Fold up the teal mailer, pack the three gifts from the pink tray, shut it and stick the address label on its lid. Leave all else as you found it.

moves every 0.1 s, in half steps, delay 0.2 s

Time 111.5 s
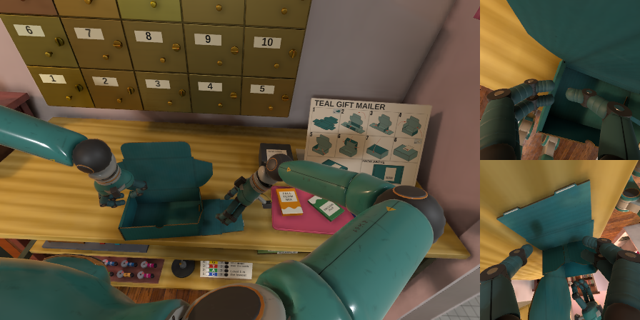C541 R494649365440580504479490403071t500449646i512539641m488537640e566572306 L423638366497596528589490545014t500517630i512485631m488485631e357550341

R511506491487514481500t500510488 L514496496479442482500e493512499
R509504492489514482500t500511492i500499499m500499499 L511494496480442483500
R508508491487514481500t500512499i500494498m500493497 L511496496480442483500
R509506492487514481500t500499500i500499499m500500499 L511494496480442483500
R509504492487514481500t500499497m500499500 L513500498480444483500
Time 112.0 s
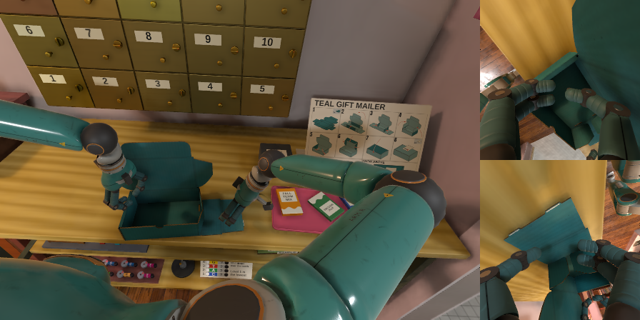C541 R497651363456590502464484408049t500466633i512532631m488531631e564567309 L427637364503600508550492586013t500516630i512486631m488486631e357553341

R509506492487514481500t500503496i500496499m500497499 L520524507485454487500
R509506492488514480500t500499498i500501501m500502501 L530554515488466490500
R511506493490514481500t500499499 L523580520494482495500
R511506493489516482500i500503501m500503501 L509592521500494497500
R509506492487516481500t500499499 L502576513
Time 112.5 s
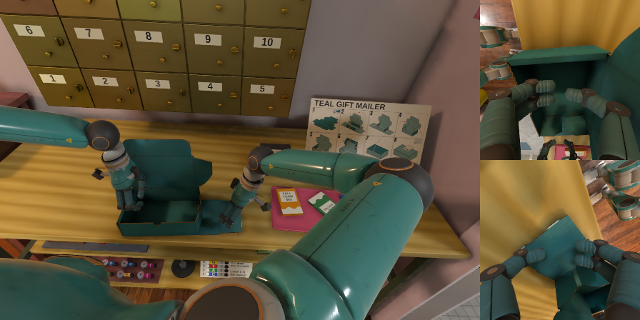C541 R500653360473596496449482416040t500470631i512528630m488528630e561564313 L432642365516599496505504600012t500516630i512486631m488486631e356561341

R509506492487514481500 L500548506
R509506492487514481500 L499532502e510512501
R509506492489514482500 L498528499
R507506495492510485500 L498524499i500499501
R504506498493508489500
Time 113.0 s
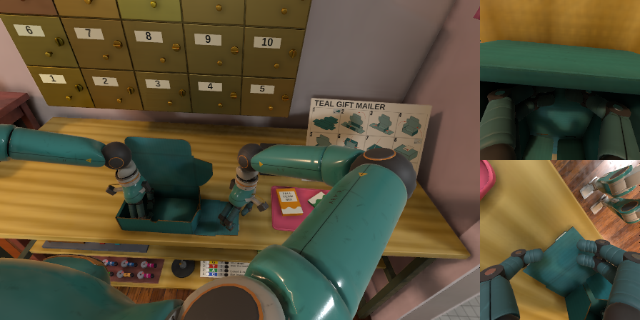C541 R503655358489599487434483427046t500468630i512531631m488531631e556564318 L434659367517598496502504600012t500515629i512486629m488486631e361571342

R504504501495506493500 Li500499504
R503502500497502495500 L497520497t500501501i500498503m500501499
R502502501497502497500 Lt500499500i500500502m500503498
R502502501498502499500 Lt500497499i500501501m500504498
R502504501498502499500
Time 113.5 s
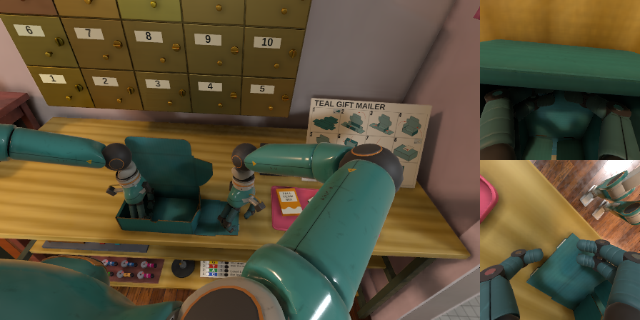C541 R505656357497598482428486432046t500468630i512531631m488531631e553564320 L434659368517599497502503600012t500515628i512485628m488486631e361571342

R502506501500502497500
R502514501500502497500 Lt500499501
R502522501498500499500
R499522502498500499500 Li500501503m500499500
R499516502
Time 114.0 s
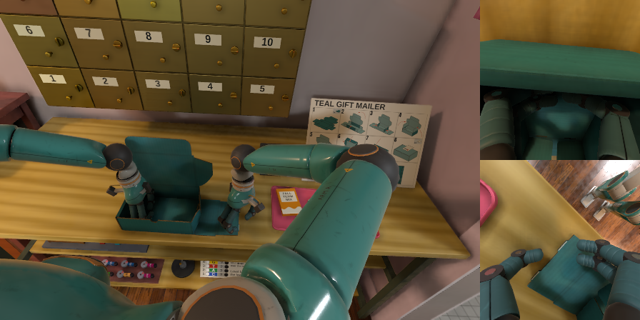C541 R505658357499598481426486434046t500468630i512531631m488531631e553565321 L434660368517599496502504600007t500512626i512485626m488489629e362571342

R499510502 Lt500501502
Lm500499501
Li500500504
Rt500498502 Lt500502502
Lm500499500
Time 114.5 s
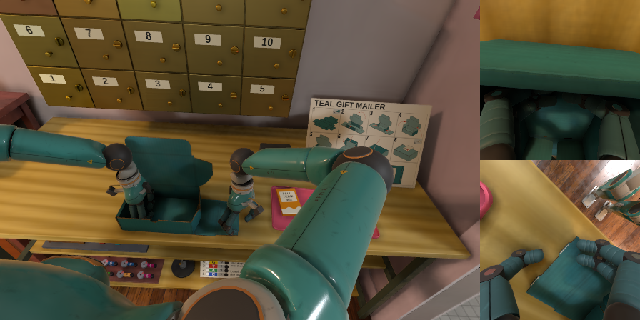C541 R506660357500598481426487434045t500469628i512531631m488531631e552567322 L434660368517599496502503600007t500512626i512485626m488489629e362571342

R494508500t500498503
R489508498497500503500
R483508496497502503500t500498503
R478508495t500498503
R475510495
R477510496
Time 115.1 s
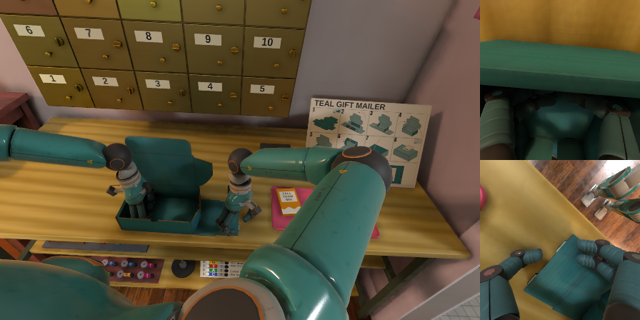C541 R504660356499598482425488435046t500467629i512531631m488531631e551567322 L434660367517599496502504600008t500513626i512486626m488487630e362571342

R481506497t500500503
R486502498
R490498499
R492494501t500502502
R492490501t500503501
